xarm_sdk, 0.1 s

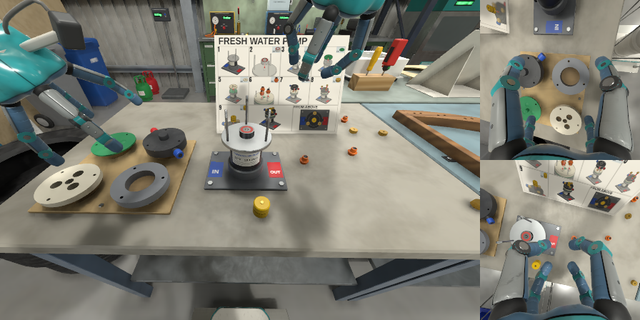R 458 -111 254, 38 6 -92, -46 -85 -24, 40, tips 0 -27 123, 27 0 123, 0 27 123, -27 0 123. L 381 230 181, 25 -23 -94, -67 -75 0, 126, tips 0 72 123, 72 0 123, 0 -72 123, -72 0 123. Base. Head 1 42. Camera 160 1 314, 74 1 -67, 1 -100 0
right.set_servo_cartesian([457.9, -110.5, 254.3, -165.4, -17.3, -32.8])
right.set_gripper_position(271)
right.move_thumb(0.0, -27.1, 123.2)
right.move_index(26.8, 0.0, 123.1)
right.move_middle(0.0, 26.5, 122.7)
right.move_ring(-26.9, 0.0, 123.0)
left.set_servo_cartesian([381.3, 230.3, 180.6, 179.7, -19.7, -41.7])
left.set_gripper_position(850)
left.move_thumb(0.0, 71.7, 123.1)
left.move_index(71.7, 0.0, 123.1)
left.move_middle(0.0, -71.7, 123.1)
left.move_ring(-71.7, 0.0, 123.1)
base.move(0.0, 0.0, 0.0)
head.move(0.7, 42.3)

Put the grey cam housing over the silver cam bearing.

right.set_servo_cartesian([455.0, -148.7, 268.1, -161.8, -25.2, -29.0])
right.set_gripper_position(273)
right.move_thumb(0.0, -26.6, 123.4)
right.move_index(26.6, 0.0, 123.1)
right.move_middle(0.0, 26.7, 122.7)
right.move_ring(-26.7, 0.0, 123.1)
left.set_servo_cartesian([380.8, 225.5, 149.9, 179.3, -10.7, -38.6])
left.move_thumb(0.0, 71.7, 123.6)
left.move_index(71.8, 0.0, 123.6)
left.move_middle(0.0, -71.8, 123.6)
left.move_ring(-71.8, 0.0, 123.6)
base.move(0.1, 0.0, 0.0)
